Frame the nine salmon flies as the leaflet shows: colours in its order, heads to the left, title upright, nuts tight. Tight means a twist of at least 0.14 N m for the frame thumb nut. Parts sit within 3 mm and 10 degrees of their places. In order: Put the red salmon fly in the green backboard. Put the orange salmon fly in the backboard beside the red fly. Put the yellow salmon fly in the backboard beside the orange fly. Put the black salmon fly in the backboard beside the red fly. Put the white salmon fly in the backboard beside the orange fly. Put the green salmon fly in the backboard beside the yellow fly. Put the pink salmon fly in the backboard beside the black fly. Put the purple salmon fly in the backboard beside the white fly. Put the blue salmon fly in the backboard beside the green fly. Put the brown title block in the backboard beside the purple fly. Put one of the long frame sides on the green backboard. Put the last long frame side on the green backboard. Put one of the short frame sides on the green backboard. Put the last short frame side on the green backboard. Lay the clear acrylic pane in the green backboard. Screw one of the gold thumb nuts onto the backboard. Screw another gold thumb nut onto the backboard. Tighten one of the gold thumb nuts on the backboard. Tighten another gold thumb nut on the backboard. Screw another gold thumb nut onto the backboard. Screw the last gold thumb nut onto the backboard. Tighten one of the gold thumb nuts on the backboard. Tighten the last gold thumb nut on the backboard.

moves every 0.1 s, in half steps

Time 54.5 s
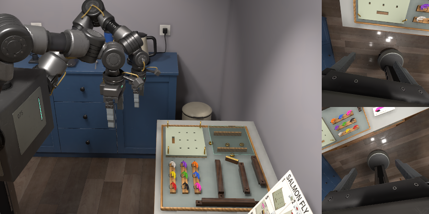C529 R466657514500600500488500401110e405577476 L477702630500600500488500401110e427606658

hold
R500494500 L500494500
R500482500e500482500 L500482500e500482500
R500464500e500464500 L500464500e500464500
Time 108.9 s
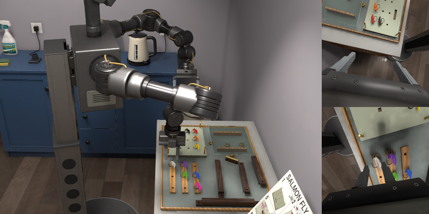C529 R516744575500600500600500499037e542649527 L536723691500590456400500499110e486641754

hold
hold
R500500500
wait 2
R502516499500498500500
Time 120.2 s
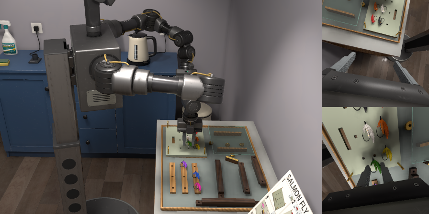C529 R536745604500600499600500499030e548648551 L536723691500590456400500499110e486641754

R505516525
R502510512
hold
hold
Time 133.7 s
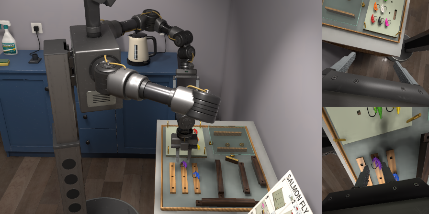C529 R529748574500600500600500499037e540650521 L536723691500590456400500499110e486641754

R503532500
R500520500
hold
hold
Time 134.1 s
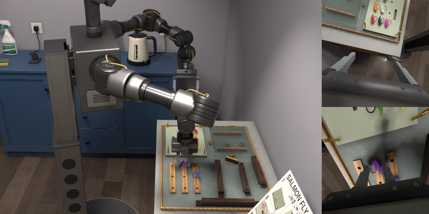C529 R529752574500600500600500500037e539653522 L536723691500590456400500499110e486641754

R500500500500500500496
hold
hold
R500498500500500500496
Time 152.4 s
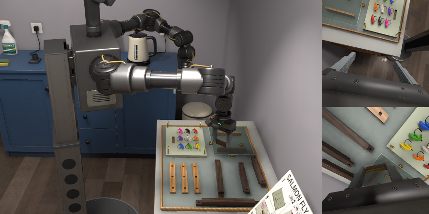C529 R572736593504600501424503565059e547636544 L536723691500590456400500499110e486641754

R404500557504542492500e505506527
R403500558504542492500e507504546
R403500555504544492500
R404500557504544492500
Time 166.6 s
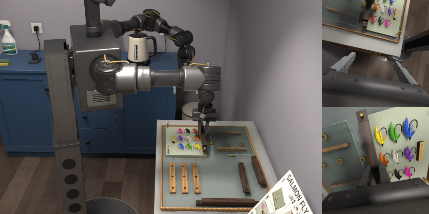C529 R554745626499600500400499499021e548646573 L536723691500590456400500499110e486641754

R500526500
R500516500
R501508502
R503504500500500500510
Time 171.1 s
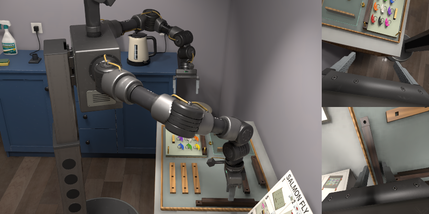C529 R571745518500600500500500600038e522647496 L536723691500590456400500499110e486641754

R503534500500498500500
R503530500
R500526500
R500522500500500500462
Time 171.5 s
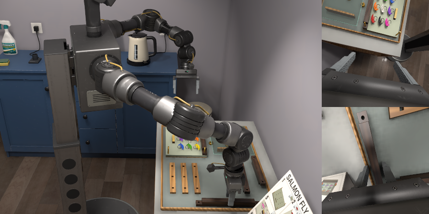C529 R572751518500600500499500600038e523650498 L536723691500590456400500499110e486641754

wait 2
R500500500
R500500500
hold
R500498500
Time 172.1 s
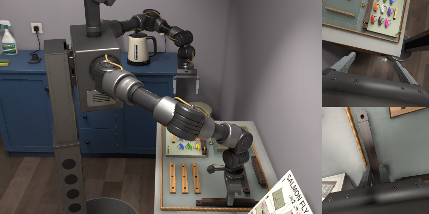C529 R572753518500600500499500600021e524650498 L536723691500590456400500499110e486641754

R498488501
R497474505500502500500
R493448516500508500500
R486428527500512500500
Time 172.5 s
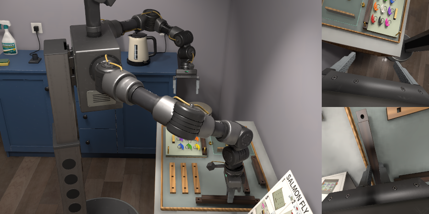C529 R571748519500600500501500600021e523648497 L536723691500590456400500499110e486641754

R476424543500518500500
R466438560500524500500e495470494 Le500498500
R458464577500532500500
R454484591501538502500
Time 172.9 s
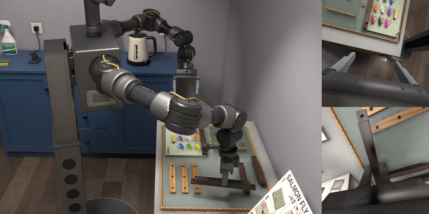C529 R565736530501600500516500599021e521643495 L536723691500590456400500499110e486640754

R447496599501542502500
R446498603501544502500
R444500604501544502500
R444500607501544502500e546494555
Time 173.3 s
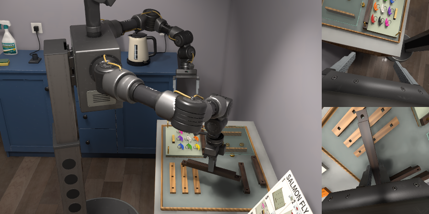C529 R555735549501600500544500590021e527644501 L536723691500590456400500499110e486640754

R445500606501546502500e551484567 Le500496500
R445498606500546500500e553486576
R444500604500546503500e552490584
R445496606501544502500e553486597 Le500496500
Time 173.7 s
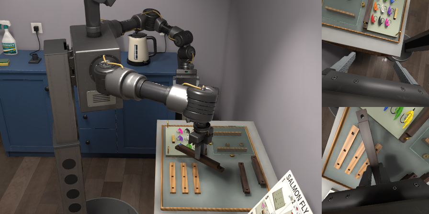C529 R544735570501600500569500572021e537642515 L536723691500590456400500499110e486640754

R446498603501544502500e548490604
R444500602500544500500e543500610
R446500603500546500500e537506615 Le500502500
R444500604500546500500e531494628 Le500504500
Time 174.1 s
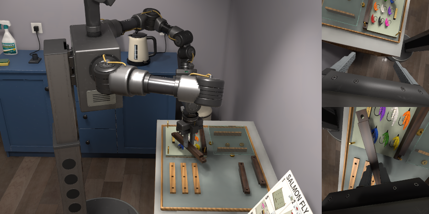C529 R535735588500600500585500552021e546641537 L536723691500590456400500499110e486640754

R445498606501546502500e524482634
R446498603501544502500e514488632
R449498595501540502500e505498618
R453500587500536500500
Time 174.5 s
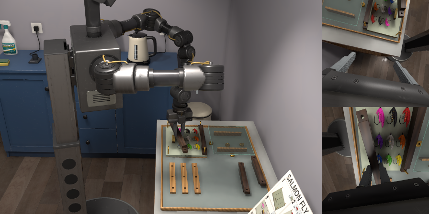C529 R523735610500600500598500521021e549640563 L536723691500590456400500499110e486640754

R464504569500530500500
R471508556500526500500
R480510538501518502500
R487506524501510502500
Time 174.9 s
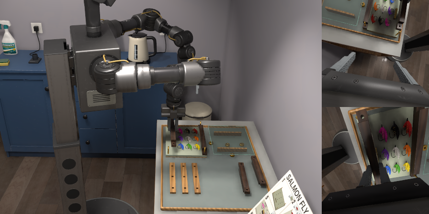C529 R517736621500600499600500505021e548642577 L536723691500590456400500499110e486640754

R493504511
hold
hold
hold
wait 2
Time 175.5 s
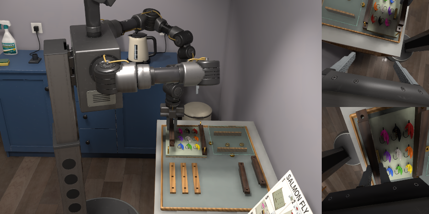C529 R516737624500600500600500502021e548643578 L536723691500590456400500499110e486640754

hold
R492500499502502499500
R484502500
R479504500
R482504500
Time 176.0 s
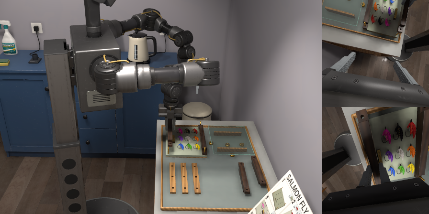C529 R514738624500600501600500501021e548644580 L536723691500590456400500499110e486640754

hold
R496502498
R502502499
R503504500
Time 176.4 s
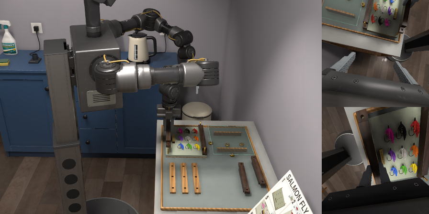C529 R512738623500600501600500501021e547644580 L536723691500590456400500499110e486640754

R501502502
R497502503
R496502501
R497502500
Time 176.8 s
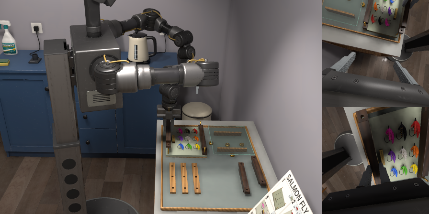C529 R512739624500600501600500501021e547645581 L536723691500590456400500499110e486640754

R500502497
R500502497
R502504499
R503504500
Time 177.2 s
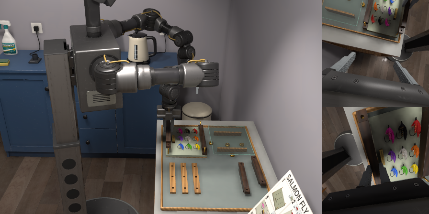C529 R513740623500600501600500501021e547645581 L536723691500590456400500499110e486640754

R500506500
hold
R498504501
hold
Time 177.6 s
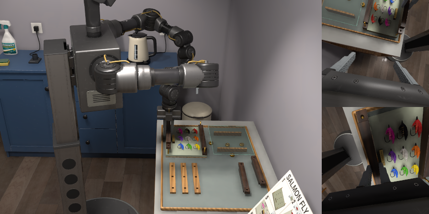C529 R513741623500600501600500501021e547646581 L536723691500590456400500499110e486640754

hold
hold
R499512498
R500524500
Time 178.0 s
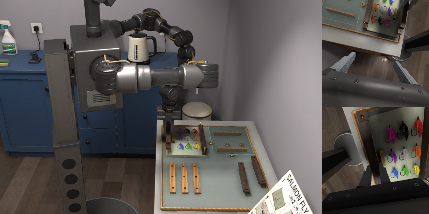C529 R512742623500600500600500501021e547647581 L536723691500590456400500499110e486640754

R500534500
R500532500
R500526497
R500518500
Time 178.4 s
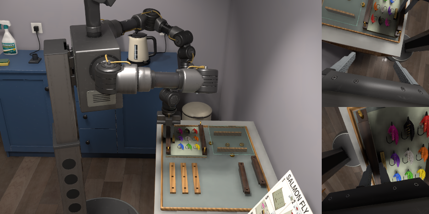C529 R513748623500600500600500501021e547653581 L536723691500590456400500499110e486640754

hold
R497502500499500498510
R497500500500500500506
R497500500500500500500
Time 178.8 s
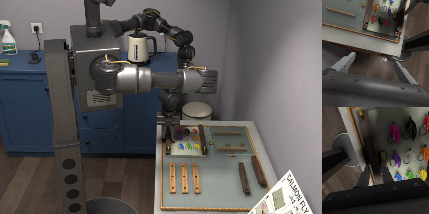C529 R512749624500600500600500501030e547654581 L536723691500590456400500499110e486640754

hold
R500496500
R500486500
R502474499
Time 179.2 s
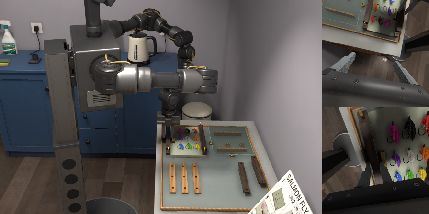C529 R512748624500600500600500501027e547653581 L536723691500590456400500499110e486640754

R506460495e503462495
R511456488500500500511e507452484
R525464477
R539482465
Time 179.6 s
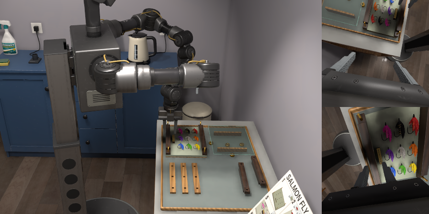C529 R514740622501600501600499501038e548645578 L536723691500590456400500499110e486640754

R555494451
R569500439500502500500
R581500429
R586500422
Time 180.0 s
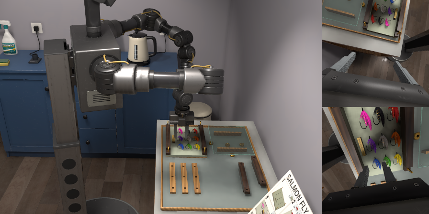C529 R529740609500600500600500500038e549644561 L536723691500590456400500499110e486640754

R589498420
R591500421500502500500e487484407
R592500420
R592500420499502498500
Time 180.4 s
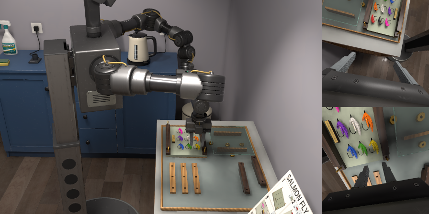C529 R547740593500600501600500499038e547641542 L536723691500590456400500499110e486640754

R592498420
R591498421
R592498420
R591500421499502498500e489490468
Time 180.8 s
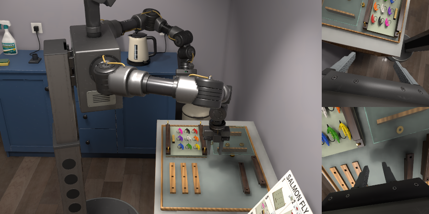C529 R565740577500600500600500499038e543640530 L536723691500590456400500499110e486640754

R592500420
R591498421
R585500426
R577502433502502499500
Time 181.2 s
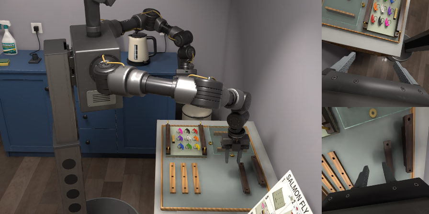C529 R582739563500600500600500498038e542640527 L536723691500590456400500499110e486640754

R565510443
R551516455499502498500
R535518470
R521516482
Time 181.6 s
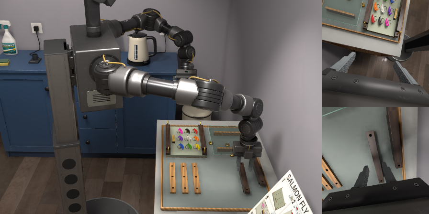C529 R592742554500600500600500497038e543643529 L536723691500590456400500499110e486640754

R509510492
R503504497
hold
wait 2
R500514503
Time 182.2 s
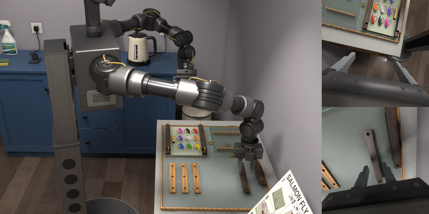C529 R592743554501600500600499497038e543644530 L536723691500590456400500499110e486640754

R500528503
R500536503
R500532503501502502500
R500528503
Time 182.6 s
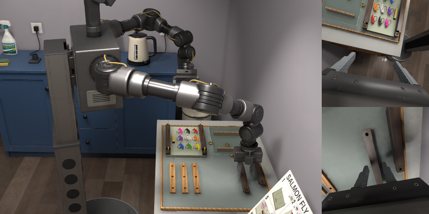C529 R592748554500600500600500497038e544648532 L536723691500590456400500499110e486640754

R498524501500500500462
R500514500
hold
hold
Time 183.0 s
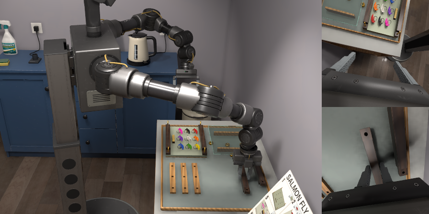C529 R592753554500600500600500497022e544650533 L536723691500590456400500499110e486640754

hold
hold
R500496500
R498488501
R497474503500498500500
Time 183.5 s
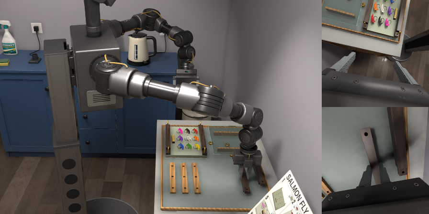C529 R592752554500600500600500497021e544650532 L536723691500590456400500499110e486640754

R488450510500490500500e496458485
R477430516500482500500e495438478
R462424529500472500500e491436476
R448432538500462500500
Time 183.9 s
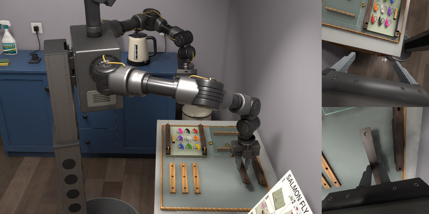C529 R589740557501600500600499508021e543640528 L536723691500590456400500499110e486640754

R435456550501450502500
R424478559500440503500
R418494567498434501500
R413498570500432500500
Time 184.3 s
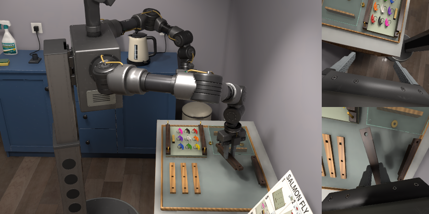C529 R577734567500600500592500539021e542634527 L536723691500590456400500499110e486640754

R411498572501430502500
R410498570501430502500e511486538
R410500570500428500500
R410500570500430500500
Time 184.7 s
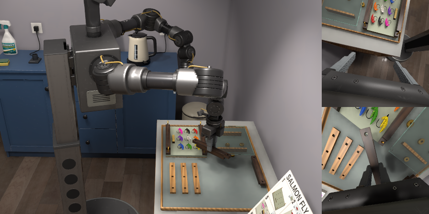C529 R557734582501600500559500581021e544631533 L536723691500590456400500499110e486640754

R412498569500432500500
R418500564501436502500
R428502555501444502500
R440506547498452501500
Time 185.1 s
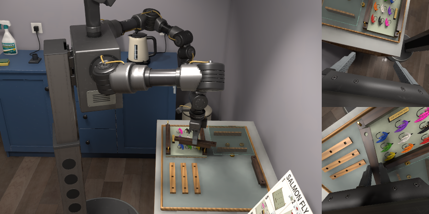C529 R541734595500600501519499598021e547631544 L536723691500590456400500499110e486640754

R454516536500464500500e510508552
R467526525500474500500
R482528513
R492524506500494500500
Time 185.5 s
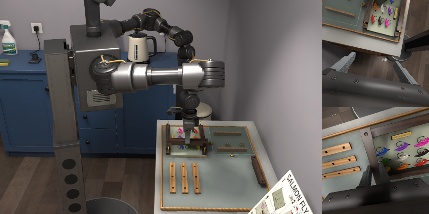C529 R534739600500600500500500600021e548634552 L536723691500590456400500499110e486640754

R498514501
R500506500
hold
hold
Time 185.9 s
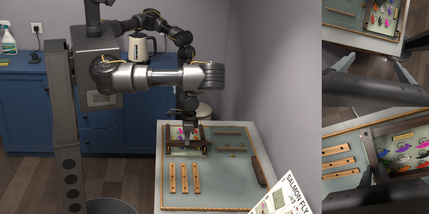C529 R534741601500600500499500600021e548636553 L536723691500590456400500499110e486640754

hold
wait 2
R498500491
R499500483
R499502477
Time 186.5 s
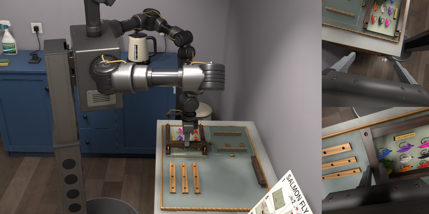C529 R534741599500600500499500600021e548636551 L536723691500590456400500499110e486640754

R500502482
R500502487
R500502494
hold
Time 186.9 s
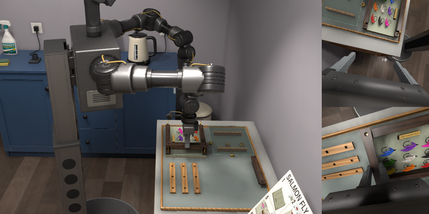C529 R534741596500600500499500600021e548636548 L536723691500590456400500499110e486640754

R501502502
R500502503
R498504501
R497504500
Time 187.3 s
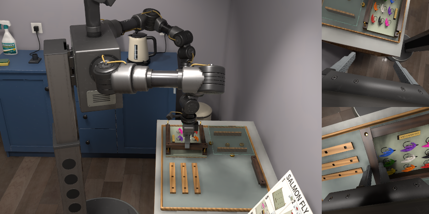C529 R534742597500600500499500600021e548637549 L536723691500590456400500499110e486640754

hold
R499502498
R500502497
R502504499
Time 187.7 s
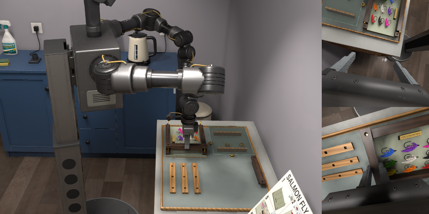C529 R534743596500600500499500600021e548638549 L536723691500590456400500499110e486640754

R503504500
R501504502
R498504501
hold
